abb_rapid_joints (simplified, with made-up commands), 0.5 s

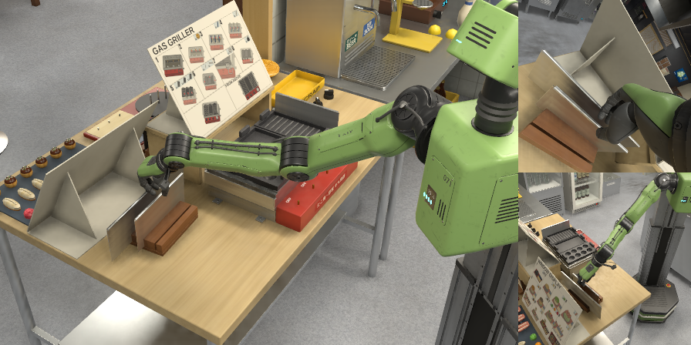R joints 34 38 57 -69 24, 554 -592 961, -20 -21 -96, 71 -71 1, 15, tips 15 32 124, 24 62 126, 6 62 125, -10 40 66. Torso joints 808. Base. Camera 697 746 2008, -24 -76 -60, -95 30 0
MoveAbsJ [34.1,37.5,57.0,-68.8,23.8], v10, fine, tool0;
g_MoveTo 15.2;
Set_thumb [15.1,31.8,124.3];
Set_index [24.2,62.2,125.6];
Set_middle [5.8,61.7,125.2];
Set_ring [-10.0,40.3,65.6];
Set_torso [807.6];
Set_base [0.0,0.0,0.0];

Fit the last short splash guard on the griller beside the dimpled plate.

MoveAbsJ [33.9,36.5,52.1,-63.3,24.5], v60, fine, tool0;
g_MoveTo 0.7;
Set_thumb [15.2,38.6,124.4];
Set_index [23.6,52.5,125.8];
Set_middle [6.6,53.6,125.3];
Set_ring [-9.9,40.3,65.7];
